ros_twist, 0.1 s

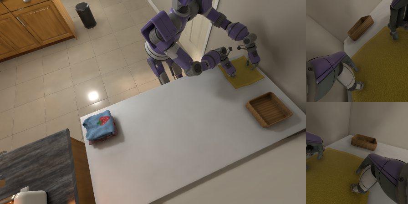R 469 178 817, 23 31 -92, 88 -47 6, 22, tips 15 21 124, 15 73 125, 6 44 74, -10 40 66. L 548 328 818, 13 11 -99, -88 46 -7, 22, tips 15 -21 125, 15 -73 125, 6 -44 75, -10 -41 66. Base. Camera 565 -756 1833, -37 30 -88, 75 66 -9

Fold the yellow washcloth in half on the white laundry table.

right_twist: {linear: {x: 0.000, y: 0.000, z: 0.000}, angular: {x: 0.00, y: 0.00, z: 0.00}}
right_gripper: {position: 0.023}
right_thumb: {thumb_x: 0.000, thumb_y: 0.000, thumb_z: 0.000}
right_index: {index_x: 0.000, index_y: 0.000, index_z: 0.000}
right_middle: {middle_x: 0.000, middle_y: 0.000, middle_z: 0.000}
right_ring: {ring_x: 0.000, ring_y: 0.000, ring_z: 0.000}
left_twist: {linear: {x: 0.000, y: -0.005, z: -0.005}, angular: {x: 0.00, y: 0.00, z: 0.00}}
left_gripper: {position: 0.023}
left_thumb: {thumb_x: 0.000, thumb_y: 0.000, thumb_z: 0.000}
left_index: {index_x: 0.000, index_y: 0.000, index_z: 0.000}
left_middle: {middle_x: 0.000, middle_y: 0.000, middle_z: 0.000}
left_ring: {ring_x: 0.000, ring_y: 0.000, ring_z: 0.000}
cmd_vel: {linear: {x: 0.000, y: 0.000}, angular: {z: 0.00}}
